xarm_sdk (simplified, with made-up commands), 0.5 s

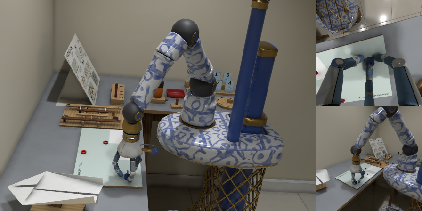R 354 296 29, 0 0 -100, 70 72 1, 31, tips 0 -23 146, 21 12 147, -20 12 146. Base. Camera 420 1538 862, -11 -91 -40, -99 7 10
arm.set_servo_cartesian([353.8, 296.2, 29.2, 179.7, 0.0, 135.7])
arm.set_gripper_position(184)
arm.move_thumb(0.0, -22.9, 146.5)
arm.move_index(20.6, 12.1, 146.6)
arm.move_middle(-20.3, 11.6, 146.1)
base.move(0.0, 0.0, 0.0)

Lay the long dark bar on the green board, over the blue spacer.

arm.set_servo_cartesian([354.4, 294.4, 53.0, 179.7, 0.0, 135.9])
arm.set_gripper_position(224)
arm.move_thumb(0.0, -26.8, 146.5)
arm.move_index(23.5, 13.6, 146.7)
arm.move_middle(-23.4, 13.2, 146.2)
base.move(0.1, -0.1, 0.0)
